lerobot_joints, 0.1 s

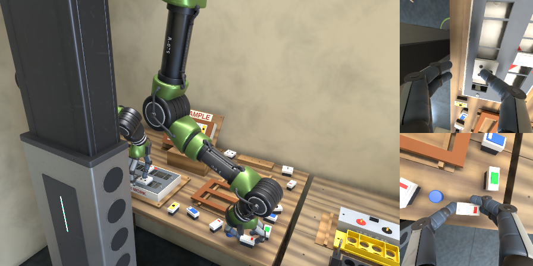R joints 95 -20 89 7 -104 -31, 140 -385 31, 43 -7 -90, 26 -95 20, 30, tips 0 -25 145, 12 15 144, -12 30 147. L joints -76 -29 107 -31 -73 -95, 154 48 79, -17 -1 -99, 99 1 -17, 51, tips 0 34 145, 12 -34 146, -12 -34 146. Torso joints 825. Base. Camera -527 -574 676, 80 44 -41, 49 -87 3
{"right_j1.pos": 94.7, "right_j2.pos": -19.6, "right_j3.pos": 89.0, "right_j4.pos": 6.8, "right_j5.pos": -104.1, "right_j6.pos": -31.0, "right_grip.pos": 24, "right_thumb_x.pos": 0.0, "right_thumb_y.pos": -24.9, "right_thumb_z.pos": 144.8, "right_index_x.pos": 11.5, "right_index_y.pos": 14.9, "right_index_z.pos": 143.7, "right_middle_x.pos": -11.5, "right_middle_y.pos": 30.3, "right_middle_z.pos": 146.6, "left_j1.pos": -76.5, "left_j2.pos": -29.1, "left_j3.pos": 106.8, "left_j4.pos": -31.1, "left_j5.pos": -72.6, "left_j6.pos": -94.6, "left_grip.pos": 40, "left_thumb_x.pos": 0.0, "left_thumb_y.pos": 34.0, "left_thumb_z.pos": 145.4, "left_index_x.pos": 11.5, "left_index_y.pos": -33.8, "left_index_z.pos": 146.3, "left_middle_x.pos": -11.5, "left_middle_y.pos": -33.9, "left_middle_z.pos": 146.2, "t1.pos": 824.9, "forward.pos": 0.0, "left.pos": 0.0, "turn_left.pos": 0.0}

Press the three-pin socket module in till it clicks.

{"right_j1.pos": 94.5, "right_j2.pos": -19.6, "right_j3.pos": 89.2, "right_j4.pos": 6.9, "right_j5.pos": -104.3, "right_j6.pos": -30.9, "right_grip.pos": 12, "right_thumb_x.pos": 0.0, "right_thumb_y.pos": -13.8, "right_thumb_z.pos": 141.5, "right_index_x.pos": 11.5, "right_index_y.pos": 14.7, "right_index_z.pos": 143.8, "right_middle_x.pos": -11.5, "right_middle_y.pos": 12.9, "right_middle_z.pos": 142.0, "left_j1.pos": -75.3, "left_j2.pos": -28.9, "left_j3.pos": 105.7, "left_j4.pos": -29.8, "left_j5.pos": -71.5, "left_j6.pos": -95.8, "left_grip.pos": 46, "left_thumb_x.pos": 0.0, "left_thumb_y.pos": 40.4, "left_thumb_z.pos": 147.2, "left_index_x.pos": 11.5, "left_index_y.pos": -34.2, "left_index_z.pos": 146.4, "left_middle_x.pos": -11.5, "left_middle_y.pos": -34.3, "left_middle_z.pos": 146.2, "t1.pos": 824.2, "forward.pos": -0.1, "left.pos": 0.0, "turn_left.pos": 0.0}
